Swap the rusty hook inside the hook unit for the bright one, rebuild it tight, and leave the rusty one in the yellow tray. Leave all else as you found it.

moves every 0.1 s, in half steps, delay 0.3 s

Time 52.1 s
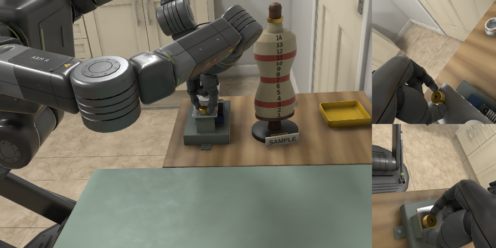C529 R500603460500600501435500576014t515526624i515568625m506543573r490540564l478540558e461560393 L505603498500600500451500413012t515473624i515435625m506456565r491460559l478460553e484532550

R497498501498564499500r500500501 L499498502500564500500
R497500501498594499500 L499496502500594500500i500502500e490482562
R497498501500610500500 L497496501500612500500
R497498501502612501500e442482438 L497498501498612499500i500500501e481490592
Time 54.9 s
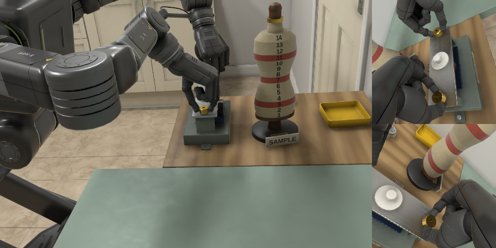C529 R500603460500600499600500504007t516530624i515563625m506544571r490540563l479540557e453554382 L505603498500600501462500593008t514470624i515438625m507456570r490460562l479461556e472541594

R497498498502410501500m500500497r500500497l500500498e465488469 L498496499500408500500t503492498i501507498m500500497r500499498
R498498499503408499500 L498496499498408499500t502490498i501509498m500500497r500499498l500499498
R498498499503408499500m500500497r500501497l500501498 L498496499498406499500t503488497i502510497m500500497e531486435
R498498499503406499500 L498496499500406500500t503487497i502511497m500499498r500499498
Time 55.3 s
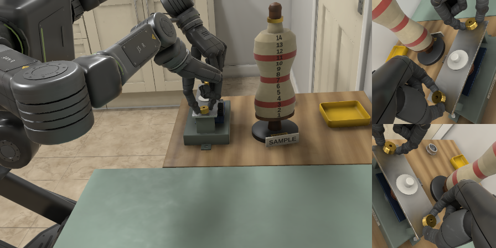C529 R500603460500600499583501555007t516531624i515563625m506544567r490540560l479540554e446553375 L505603498500600501420499560009t514470624i515437625m507456567r490460559l479460553e474536590

R498498499500404500500m500500497l500501498 L498498499502402501500t504486496i502513496m500499498l500499499
R498498499500398500500 L499498497502398501500t504484496i502514496l500499499e533494398
R498498499502394501500m500501498r500501499l500501499 L499498497502392501500r499499499
R498498499502388501500 L498496499502388501500e520492395
